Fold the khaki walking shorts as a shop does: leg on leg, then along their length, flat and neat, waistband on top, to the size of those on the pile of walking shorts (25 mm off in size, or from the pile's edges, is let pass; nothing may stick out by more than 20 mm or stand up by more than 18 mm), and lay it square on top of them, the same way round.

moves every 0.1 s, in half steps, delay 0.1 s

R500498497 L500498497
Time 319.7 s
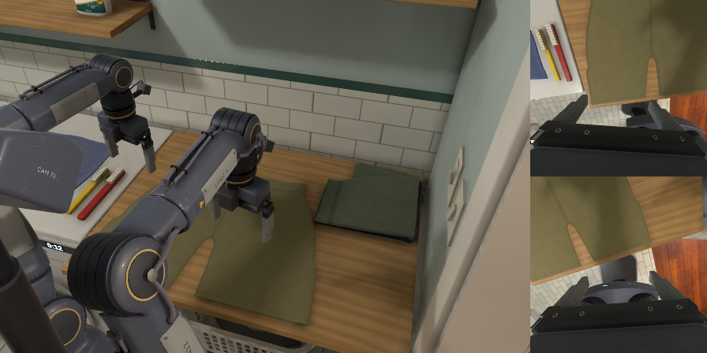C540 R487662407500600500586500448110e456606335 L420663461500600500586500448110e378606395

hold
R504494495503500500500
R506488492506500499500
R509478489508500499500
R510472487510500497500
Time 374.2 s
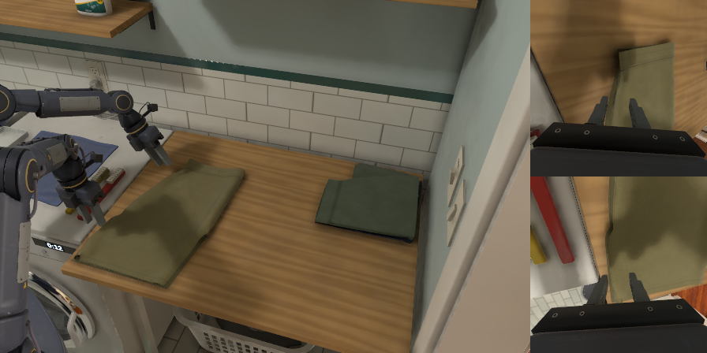C540 R385715463515599494591484463038e387620398 L420714526545589491573458447038e332639488

R513458474508500519500 L490454500509490507500
R511460476508500519500 L490458500508492509500
R507472485506500512500 L493472499505494507500
R503488492501500506503 L496488499503498502503
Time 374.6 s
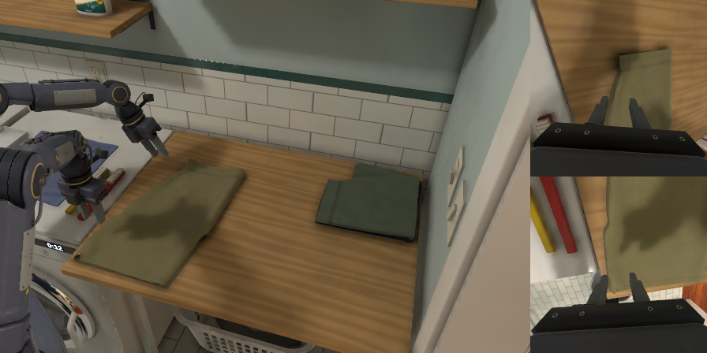C540 R387707459502600500593498463038e395614389 L418705526540592499579465449038e332632483

hold
hold
hold
hold
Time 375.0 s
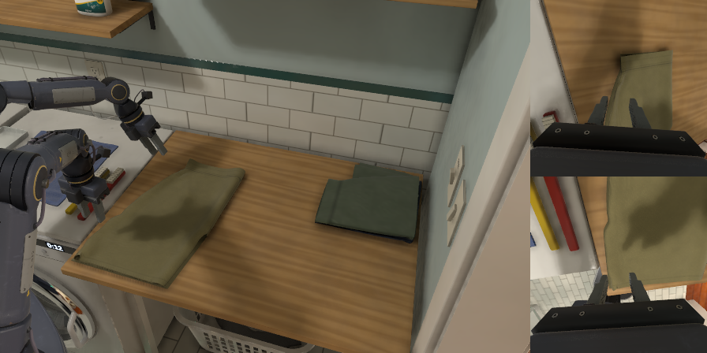C540 R387705459499600500593501463040e397614388 L418704527539592500580466450041e332631482

hold
hold
R494504488501500498496
R486510479501500498490
R481514472
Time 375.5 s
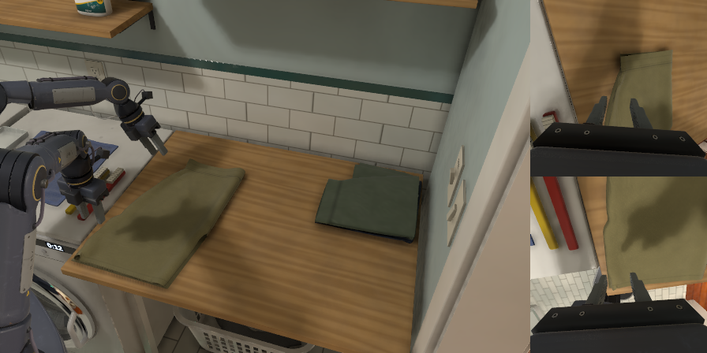C540 R387706457500600500593500463041e396613387 L418704527539592500579466450041e332631482

R481516469500500500484
R481518467
R479520465500500500493
R478522467
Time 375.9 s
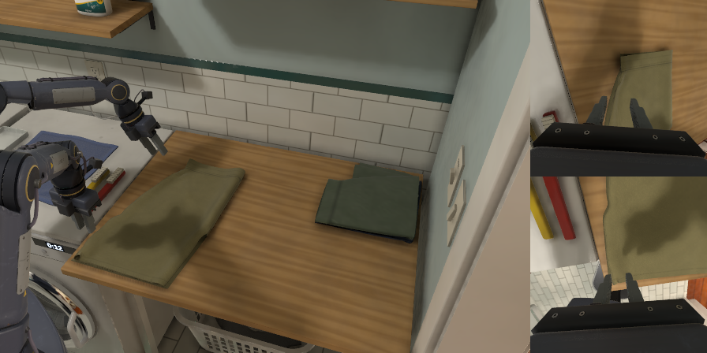C540 R383710452500600500593500463018e395612385 L418704527539592500579466450041e332631482

R479524468500500500492
R481526472
R485526478
R487528484
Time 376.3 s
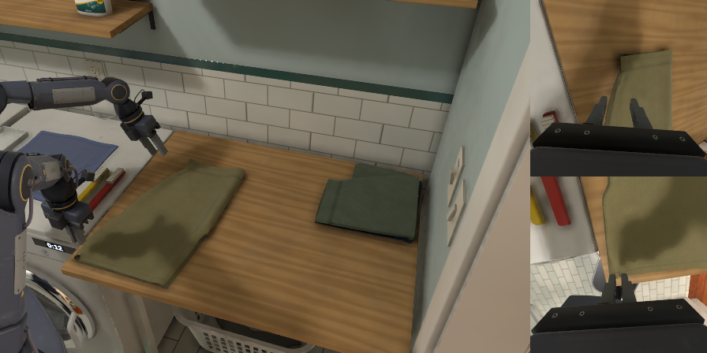C540 R379715446500600500593500463009e393611384 L418704527539592500579466450041e332631482

R490528490
R494528495
R497526498500500500503
R497524498500502500503
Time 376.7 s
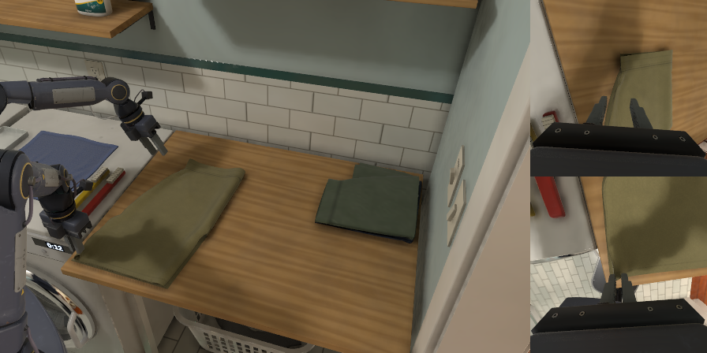C540 R377721445500600500593500463009e392612386 L418704527539592500579466450041e332631482

R497524498500502500503
R497524498502500501503
R498520499502498501494
R500518497
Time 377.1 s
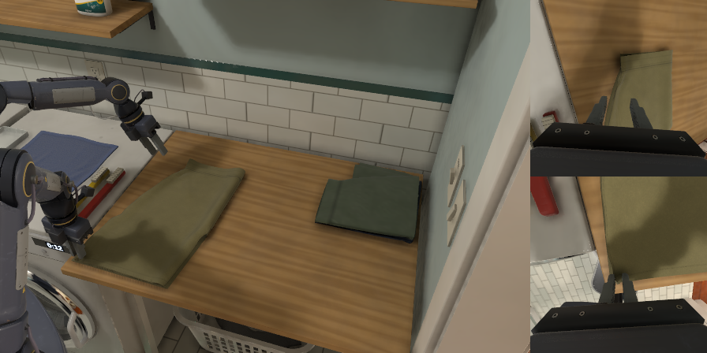C540 R376726445500600500593500462012e391614389 L418704527539592500579466450041e332631482

R500518497
hold
R500504497501500498505
hold
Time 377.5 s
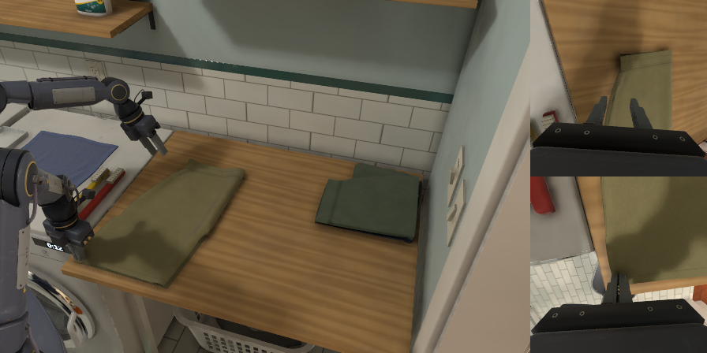C540 R376728445500600500593500463002e391615391 L418704527539592500579466449041e332631482

R501502498500500500500
R513488500
R526470500
R531458499
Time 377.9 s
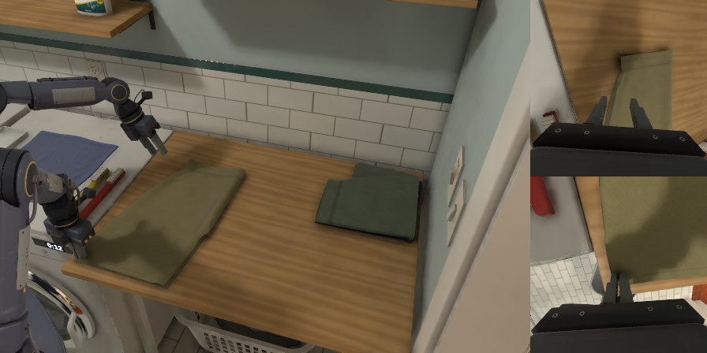C540 R378727445500600500593500463003e392614390 L418704527539592500579466450041e332631482

R531454499
R530454501
R530454501
R531456499
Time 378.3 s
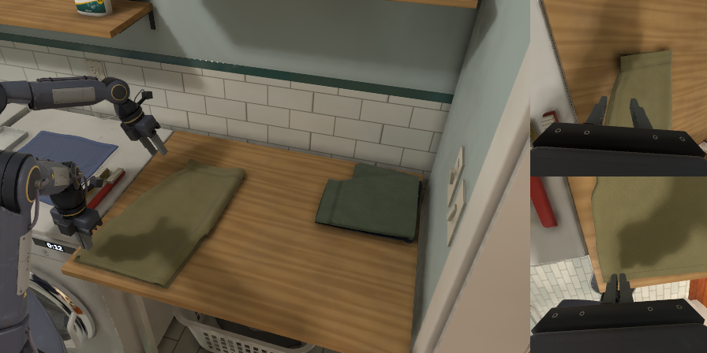C540 R384718446500600500593500463003e396612385 L418704527539592500579466450041e332631482

R530456501
R532454502
R530458501
R520472498
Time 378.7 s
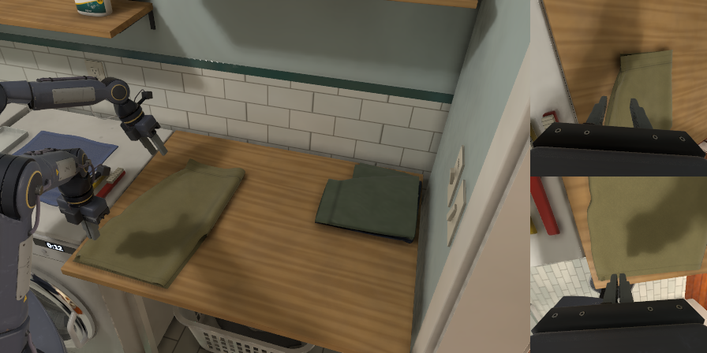C540 R391709446500600500593500463003e399610380 L418704527539592500579466450041e332631482

hold
hold
hold
R498496499 L500494497
R498486499e499486504 L500484497e498490506
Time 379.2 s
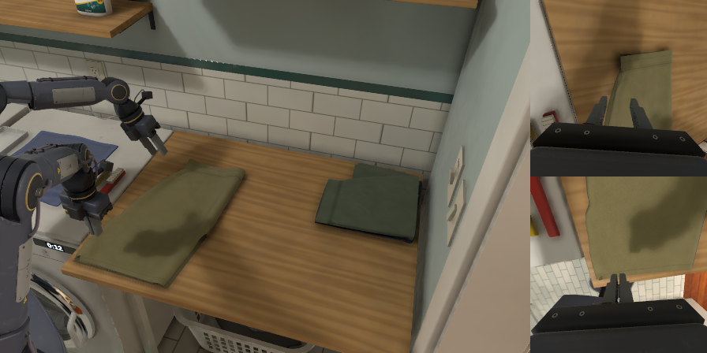C540 R392706446500600500593500463003e400609378 L418704527539592500579466450041e332631482

R500470497e500470503 L500468497e498474506
R500454497e502456501 L500454497e500460503
R500444497e500454497 L500444497e503456500
R501446498e500456497 L500444497e503456500
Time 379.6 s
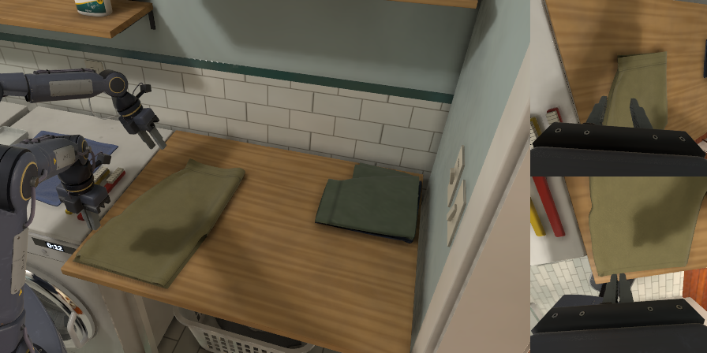C540 R392700446500600500593500463003e400604378 L418697527539592500579466449041e332626483

R500452497e500458500 L500450497e503458500
R500458497e502458501 L500456497e502460501
R500458497e500458503 L500458497e503460502
R500458497e500458503 L500458497e502460501
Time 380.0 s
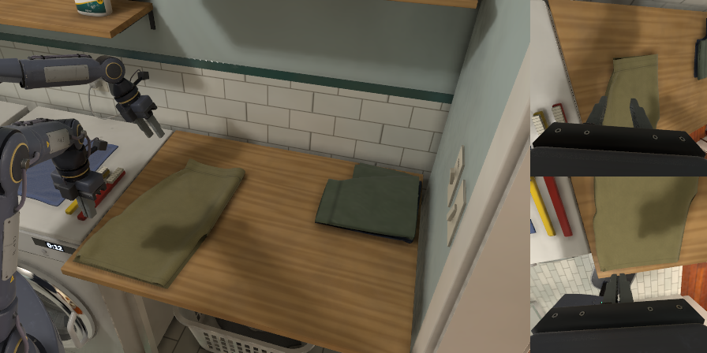C540 R392691446500600500593500463003e399595377 L418688527539592500579466449041e332617482

R500456497e500458503 L500456497e502460501
R500456497e502458501 L500456497e502460501
R500458497e502458501 L500458497e502460501
R500468497e502460507 L501466496e503462502
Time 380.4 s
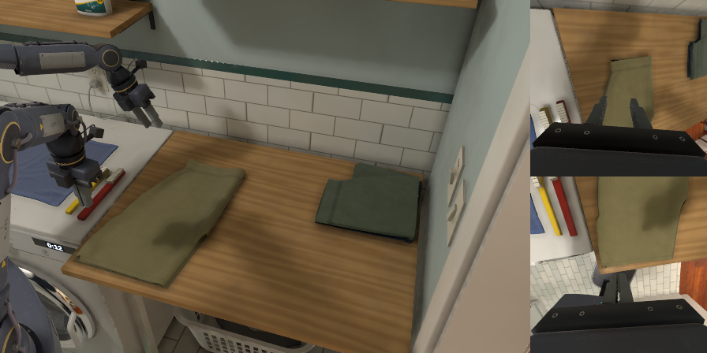C540 R392682446500600500593500463003e399586377 L418679527539592500579466450041e332608483

R500482497e501474508 L500480497e502474504
hold
hold
hold
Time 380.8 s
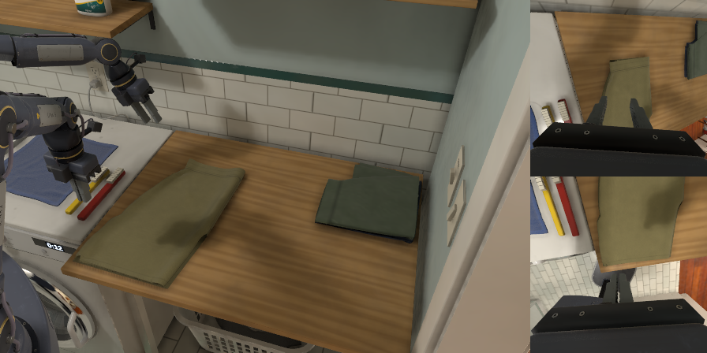C540 R392678446500600500593500463003e400580378 L418675527539592500579466450041e332603483

hold
L501496496
B502497501
B507490503
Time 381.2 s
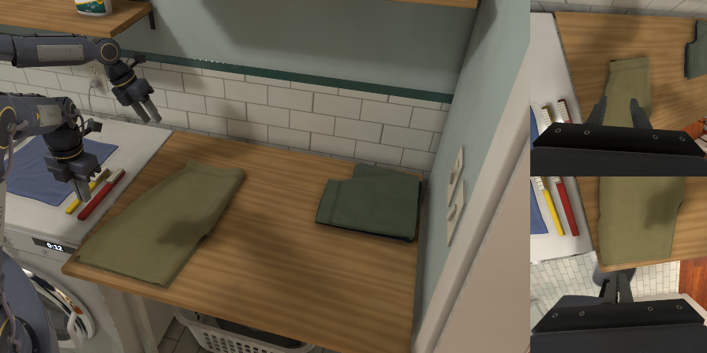C540 R392678446500600500593500463003e400580378 L418675527539592500579466450041e332603483

B514480507
B521471510
B527462513
B532455514
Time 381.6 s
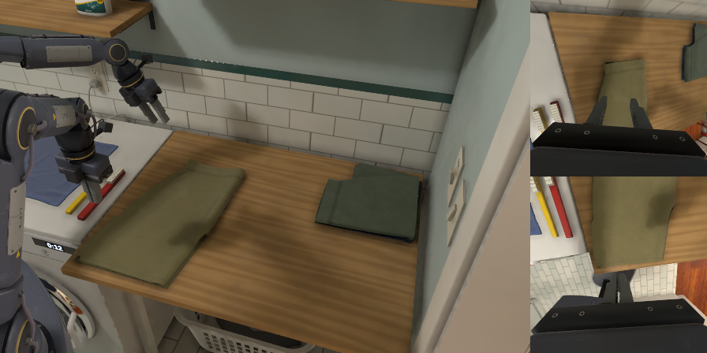C540 R401678445500600500593500465003e408580377 L425675526539592501580466451041e339603481

B536449516
B539445518
B541444519
B541443519
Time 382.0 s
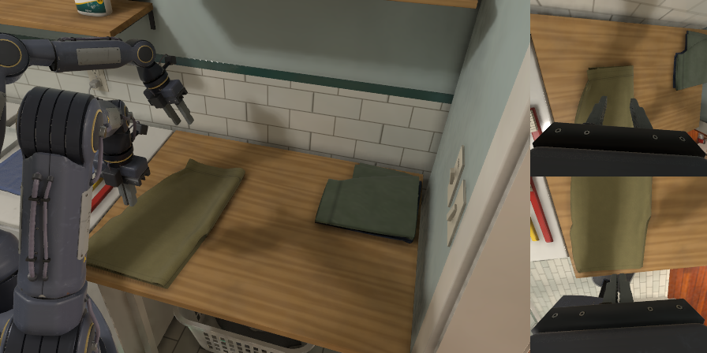C540 R420678443500600500595500468003e432580375 L441675525539592503582466455041e358603476

B540445518
B538446518
B535451516
B530458514
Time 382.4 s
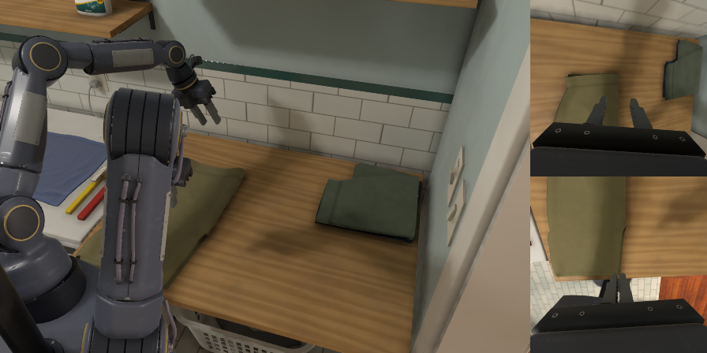C540 R447678441500600500597500474003e459580375 L462675524539592505585466460041e379603471

B526465512
B519473509
B513482506
B506492502
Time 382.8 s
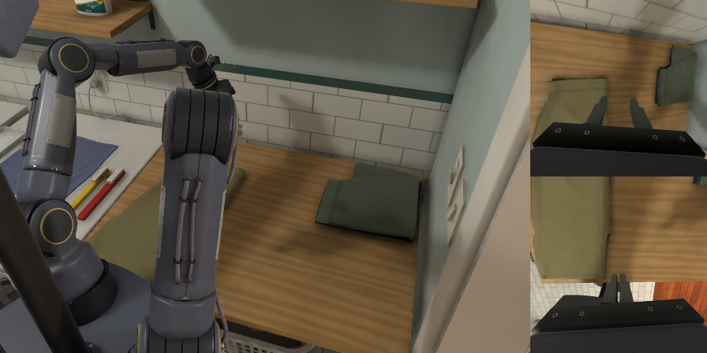C540 R461678441500600500597500477003e477580375 L474675524538592506586466462041e394603468

hold
hold
hold
hold
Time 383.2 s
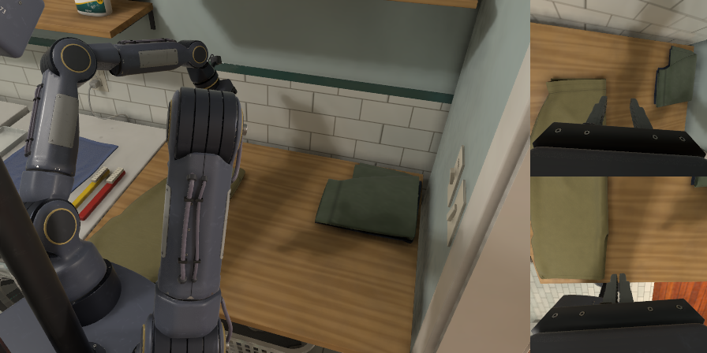C540 R461678441500600500597500477003e479580375 L474675525539592506586466462041e396603468

hold
hold
hold
R508500493500500500505 L496504499502510504500
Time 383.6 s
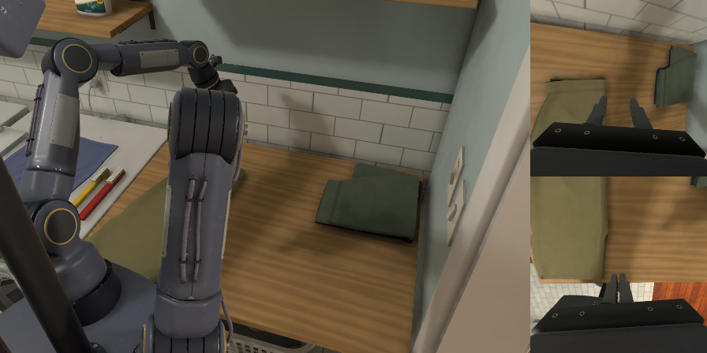C540 R462678441500600500597500477003e479580375 L474675525539592506586466462041e396603468

R516500487500502500506 L490512500504520508500
R522500485500504500500 L486516502505526509500
R524500483500504500508 L486516502505528509500
R528500481 L485518503504532511500
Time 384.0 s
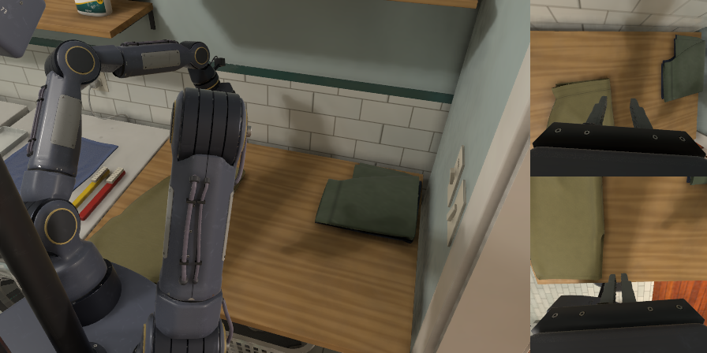C540 R464678440500600500597500476009e481580374 L473678525535593504583471452041e397605470

R529502480500504500504 L485522503506534512500
R532502479 L482524503507534513500
R533500478500504500503 L480524502507536513500
R534500476500504500500 L481524505506536515500
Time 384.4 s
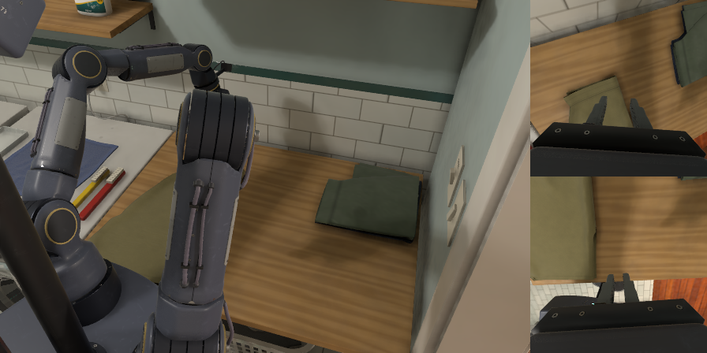C540 R471679436500600500596500473018e483579371 L469683527527596500569481431041e399609472

R537502476500506500505 L481526505504538514503
R538502474500506500500 L482528506506540512500
R538502474500504500504 L482528506506538512500
R540502473500504500500 L483526505506536512500
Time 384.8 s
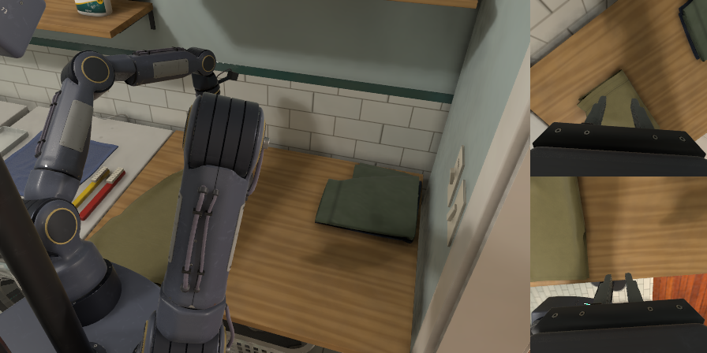C540 R479679432500600500595500470027e486578366 L465689528517598497549489413044e401613475

R542502472500506500505 L483528505504536511500
R542502472500506500500 L485528503503536510500
R542502472500506500504 L485528503501536508500
R542502472500506500500 L488528503502532507500
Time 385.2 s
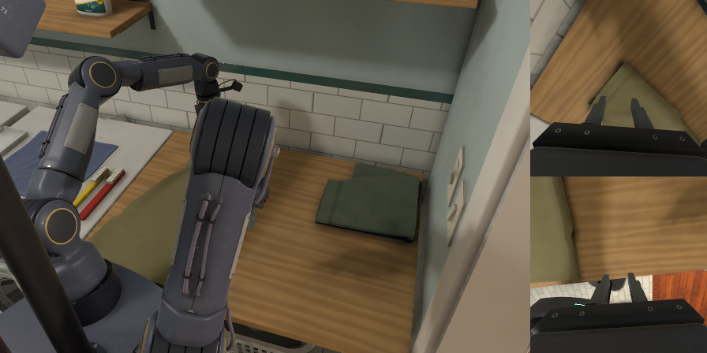C540 R487680427500600500594500466036e489577362 L462695530509600496526494404044e404617477

R542502472500506500504 L489528504501530506500
R542502472501506498500 L492526504499528504500
R541502474501504498505 L492524504498526503500
R542502472500504500500 L492524504499524502500
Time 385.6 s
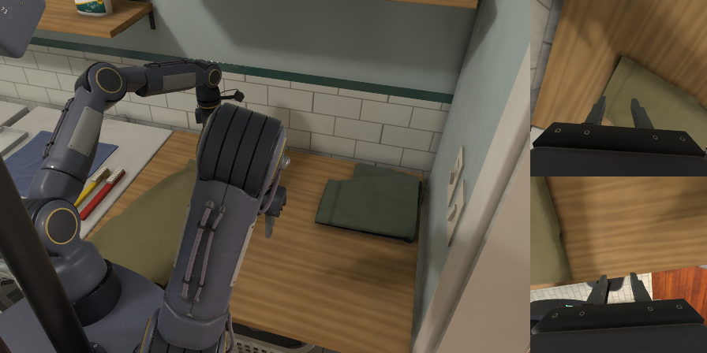C540 R495680422500600500593500463040e492577357 L460700531505600495507494400044e405622478

R540502476500504500504 L493524502500524503503
R537502476500506500500 L495522503500522503500
R537502476500506500503 L496520502500520503500
R536502475498506499500 L495518503499518502500
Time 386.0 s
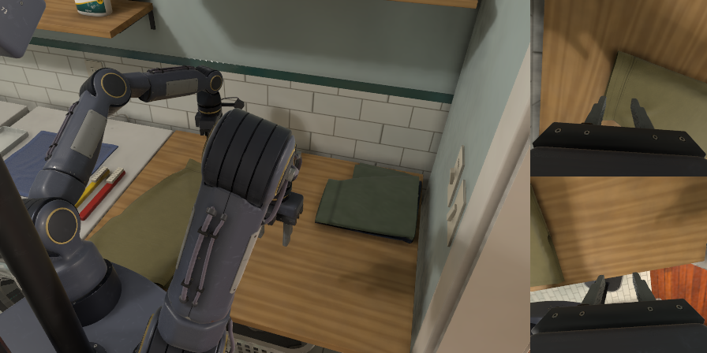C540 R504681417500600500591501459052e494577353 L459706532501600493488493401047e406626480

R533500478498504499503 L496518502499516502500
R529500480500504500500 L496518502499514502500
R529502482 L498514503499512502500
R528502481500504500500 L499512502499510502500
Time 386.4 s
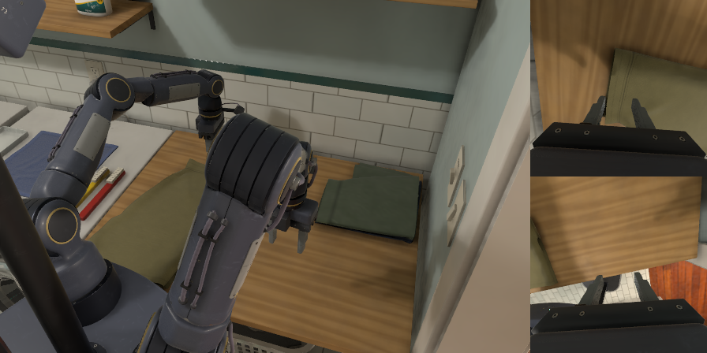C540 R511682413500600500590500456055e496577351 L458710533499600492477492403047e408630481

R527500483500504500505 L500512500500510503500
R521500483 L500510500502508501500
R518500487500502500500 L500510500500506500500
L498504499500504500500
